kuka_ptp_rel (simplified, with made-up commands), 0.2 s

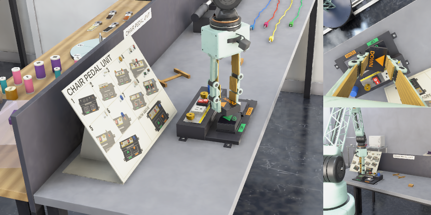R joints -23 33 117 1 29 58, 644 266 98, 0 1 -100, 59 81 1, 54. Torso joints 97. Camera 274 1689 864, 33 -82 -47, -94 -35 -6

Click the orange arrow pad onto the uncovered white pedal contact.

PTP_REL {A1 2.37, A2 -0.57, A3 2.05, A4 -0.10, A5 -1.41, A6 14.48}
GRIP(44.8)
